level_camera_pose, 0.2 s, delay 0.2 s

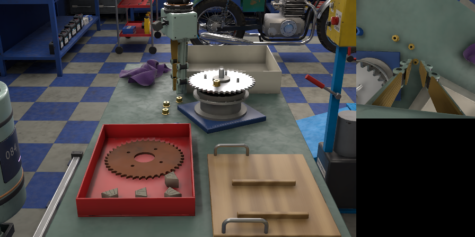R -1 502 1395, 0 100 0, -33 0 95, 27. Camera 561, 0 41 91, 100 1 0
R500625599500600500467500595027

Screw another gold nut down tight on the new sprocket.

R499632598500600500485500599010
